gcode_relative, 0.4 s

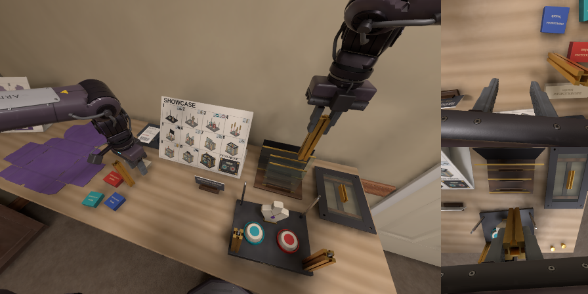R 479 -229 372, 0 0 -100, -17 -98 0, 24. L 479 319 161, 0 0 -100, 45 89 0, 48. Base. Head 3 46. Camera 138 5 640, 69 4 -72, 5 -100 0

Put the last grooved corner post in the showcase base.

T1 G91 G1 X-5.5 Y14.7 Z-3.8 A0.0 B0.0 C0.0 S14.8
T2 G91 G1 X5.0 Y17.6 Z6.4
